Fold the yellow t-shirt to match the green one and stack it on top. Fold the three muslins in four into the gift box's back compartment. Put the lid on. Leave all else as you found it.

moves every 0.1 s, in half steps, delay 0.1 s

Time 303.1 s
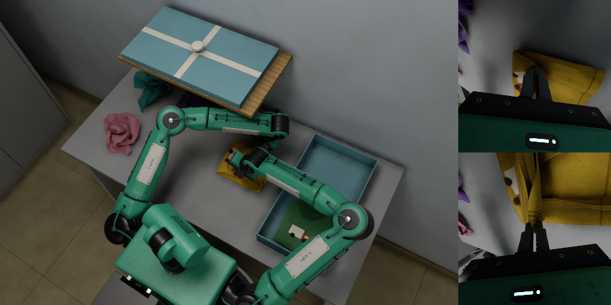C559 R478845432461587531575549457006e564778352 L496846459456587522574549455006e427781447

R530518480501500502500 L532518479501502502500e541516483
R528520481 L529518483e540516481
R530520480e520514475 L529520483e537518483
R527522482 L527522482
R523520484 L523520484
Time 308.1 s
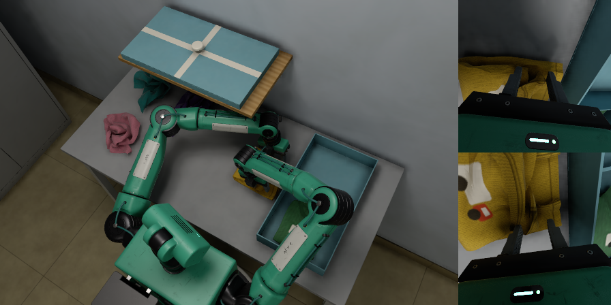C559 R503855417523597495583478449044e547764358 L520856445517597486584478451044e418798459

R525498483 L523498484e525506492
R521496485 L523496484e526502489
R513490490502500503500 L513490490502500503500
R502484496504500507504 L502482496504500507504
R497476499507500508500 L496474500505500509500
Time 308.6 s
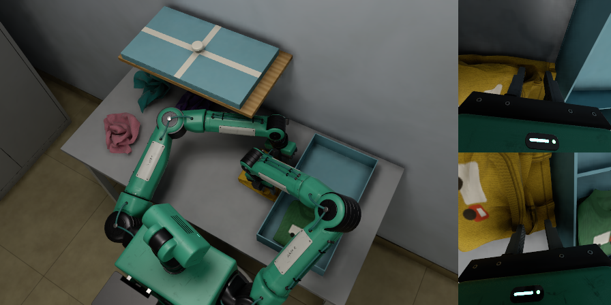C559 R509855414523597494583477449035e552763353 L527855442518597485584477451034e424797456

R496472500507500508500 L495472499505500509505
R496472500505500509500 L495474499505502509500
R496478500 L496478500
R498488501501500502500 L498486501504500502500
hold
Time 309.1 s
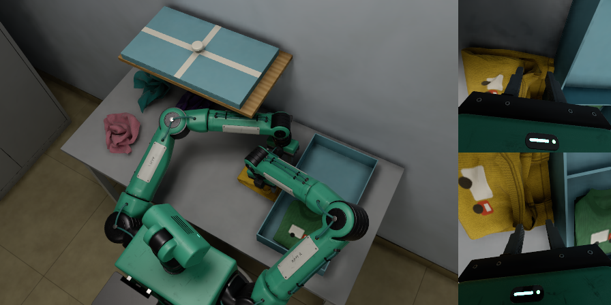C559 R509848414516599499584485448039e555763347 L526849442510599489585486449040e427793453

R497498499 L497498499500500500500
hold
hold
hold
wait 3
R487500505501498502503e493500511 L487500505
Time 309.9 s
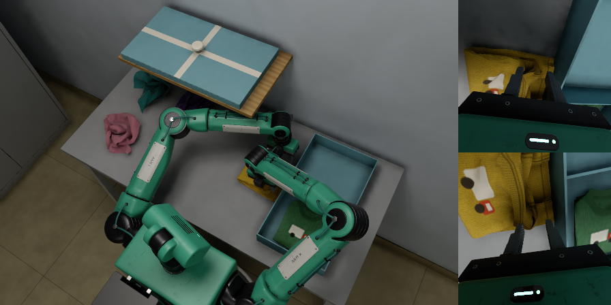C559 R509848414516599499584486448039e555763347 L526849442510599490585486449040e427793453

R473502513502498503507e484500521 L473500513501500502506
R458502522502500503500 L455502522502500503500e467496515
R444504528502500503504 L445504525502500503505e457496518
R438506532502500503500 L439506531e450502522
R439508534 L438508532e446504522
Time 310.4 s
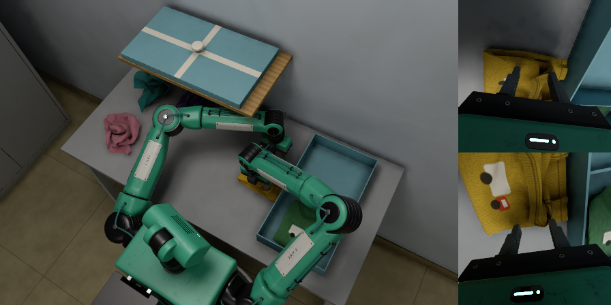C559 R500849419513599500585489449050e550763353 L518849446508599491585488449050e420792456

R441508534 L439506531e447504520
R445508530501500502504 L444506528501500502504
R456506523 L456506523
R470504515 L471506514
R483502507 L485502506
